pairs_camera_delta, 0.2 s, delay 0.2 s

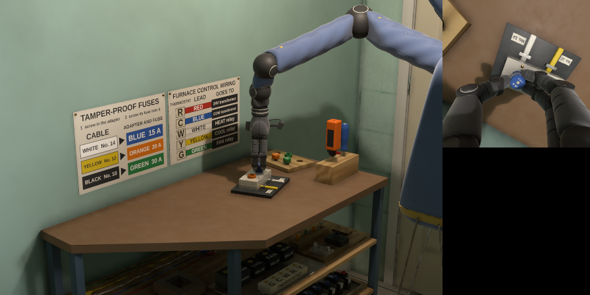R 137 56 2333, 1 96 29, -9 29 -95, 19, tips 0 -21 176, 15 20 177, -15 21 178. Camera 808, -1 -96 -29

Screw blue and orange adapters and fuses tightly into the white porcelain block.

position x=+1 y=+1 z=-2 rotation rx=+0.4 ry=+43.6 rz=+12.9 grip=-15 thumb thumb_x=+0 thumb_y=+14 thumb_z=-6 index index_x=+0 index_y=-9 index_z=-4 middle middle_x=+0 middle_y=-14 middle_z=-5
